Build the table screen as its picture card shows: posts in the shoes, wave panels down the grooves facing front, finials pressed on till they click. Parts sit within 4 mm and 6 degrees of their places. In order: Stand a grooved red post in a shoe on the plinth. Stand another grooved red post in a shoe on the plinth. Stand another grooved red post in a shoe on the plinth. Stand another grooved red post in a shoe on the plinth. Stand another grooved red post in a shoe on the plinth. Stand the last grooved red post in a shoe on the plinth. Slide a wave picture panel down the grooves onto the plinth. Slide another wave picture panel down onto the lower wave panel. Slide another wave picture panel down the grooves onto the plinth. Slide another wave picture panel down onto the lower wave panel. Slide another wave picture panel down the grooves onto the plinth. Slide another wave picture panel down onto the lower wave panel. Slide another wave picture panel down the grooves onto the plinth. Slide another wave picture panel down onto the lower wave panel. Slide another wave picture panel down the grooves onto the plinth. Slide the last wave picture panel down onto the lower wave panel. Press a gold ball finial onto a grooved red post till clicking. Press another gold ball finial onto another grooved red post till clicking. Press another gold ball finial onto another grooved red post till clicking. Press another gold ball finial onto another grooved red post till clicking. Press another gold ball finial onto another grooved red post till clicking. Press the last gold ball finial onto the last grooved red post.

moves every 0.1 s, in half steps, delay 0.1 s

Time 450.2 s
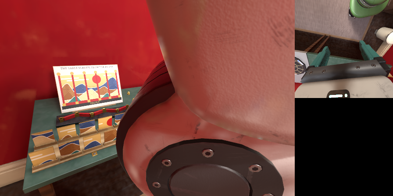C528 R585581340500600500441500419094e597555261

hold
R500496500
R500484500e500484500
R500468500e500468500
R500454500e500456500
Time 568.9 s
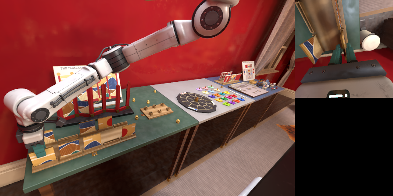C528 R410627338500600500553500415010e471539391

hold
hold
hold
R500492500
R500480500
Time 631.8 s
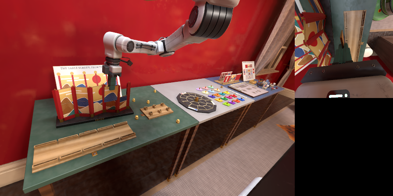C528 R463580413495600496564501424004e539525466

R525452599498490502500
R525452599498492502500
R525452599498492502500
R525454597498492502500
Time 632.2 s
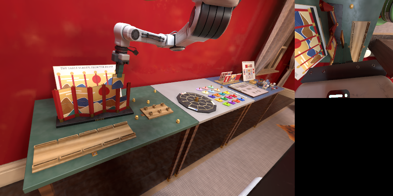C528 R469569434493600494570500428004e554516470

R522472581498494500500
R517494562498496500500
R508516537500496500500
R505528515
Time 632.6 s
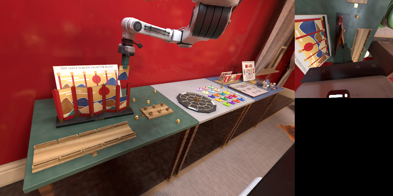C528 R473565450493599492573500431004e562514470

R500522502
hold
hold
hold
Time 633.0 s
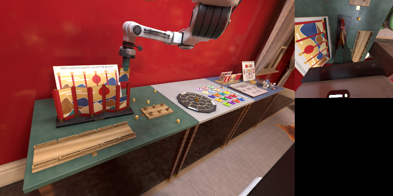C528 R473569451493599492573500432004e562515469

hold
R502508498e504496501
R504516497e506504499
R502518500e504510497
R500514500
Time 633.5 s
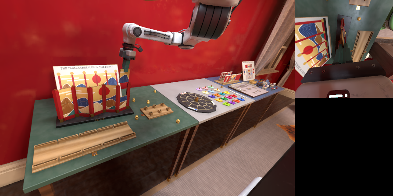C528 R474572451493599492573500432004e563516469

R500508502
R502506502
R504506501
R502506502
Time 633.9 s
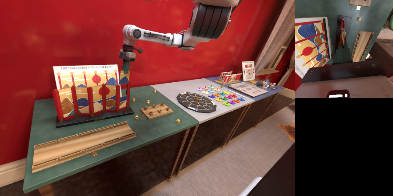C528 R474574451493599492573500432004e563517469

R500506502502502500500
R500508498504502497500
R497512494507500495500
R493518493509500492500
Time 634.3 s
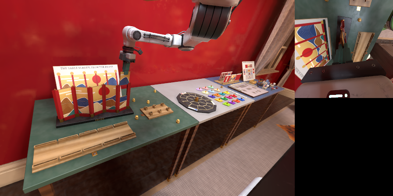C528 R474576451495600495573500431004e561518469

R493528493509500492500
R495540495507500493500
R497548496
R500552498
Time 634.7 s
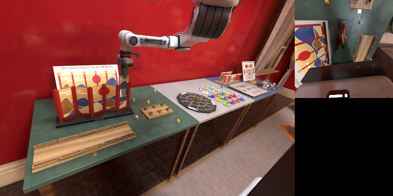C528 R472584450500600500573500431004e557521468

R502552500
R502548500
R500536500
R500526500e498504498
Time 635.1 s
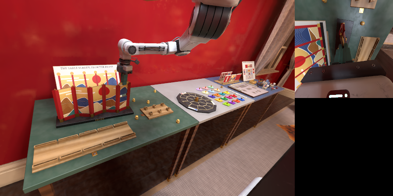C528 R473594450500600500573500431004e557526466

R500516500e496498501
R500508500e498502498
R500502498
hold
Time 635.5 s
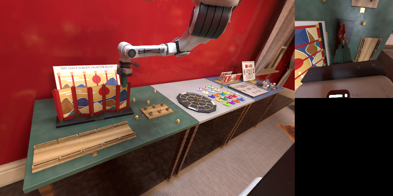C528 R472596450500600500573500431004e557526466

hold
R500500500
R500500500500500500512
hold
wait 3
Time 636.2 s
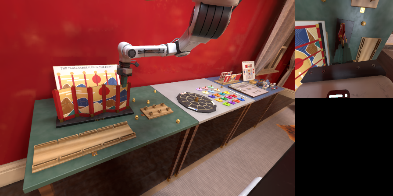C528 R472596450500600500573500431014e557527466

hold
R500496500
R500484500
R500468500
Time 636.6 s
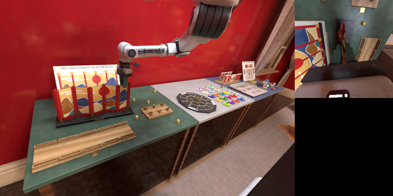C528 R472596450500600500573500431016e557526466

R502440500
R506418499
R522410496500502500500
R539424493498504500518
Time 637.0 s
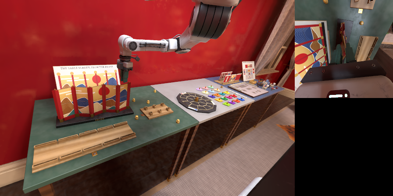C528 R473582450499600500573500431016e559519469

R563462491496506503500
R581502488496508503500e593502484
R591534485494508503500
R591550487496508503500
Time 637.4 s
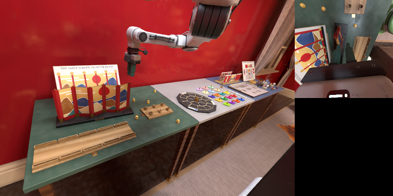C528 R488576448497600498569501428025e576519465

R589560487497510505500
R589562487497510505500
R589562487496508503500
R589560485496508503500
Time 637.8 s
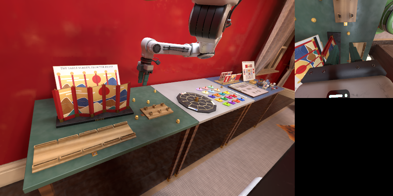C528 R507589445494600496564501423034e598525453

R589560487496508503500
R589560487497510505500
R589562487497510505500
R591562487497508505500
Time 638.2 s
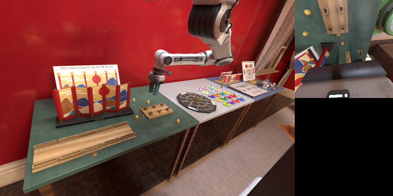C528 R526602442490599494559500419034e617527435

R591560489496508503500
R589560487497510505500
R589560487497510505500
R589560487497508505500
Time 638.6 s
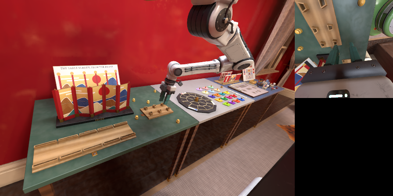C528 R545615439487599492553500415034e629525418

R589560487497508505500e533498421
R589560487499508504500e526520402
R583558488498508502500e517532398
R571554490498508502500e506532416
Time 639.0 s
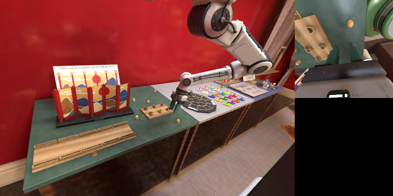C528 R564628437483598491548500412034e635527399

R546544494498506502500e497530446
R520534497e491528471
R504518499e492518489
Re497506496
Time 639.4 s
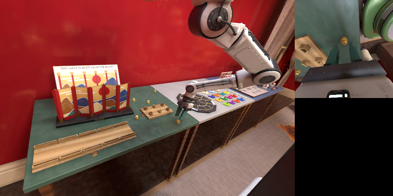C528 R572637435481598490545500411034e634532391

R500500500
hold
hold
R502510500e495510497
R502520500e492518491
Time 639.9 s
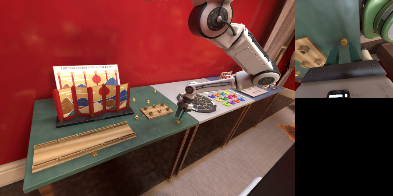C528 R572638436481598491545500411034e634533391

R502524500e488524488
R502522500e488522490
R500514500e493514493
Re497506496
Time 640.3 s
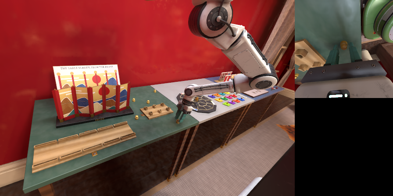C528 R572643435481598491545500411034e632537389

hold
R500498500500500500466
hold
hold
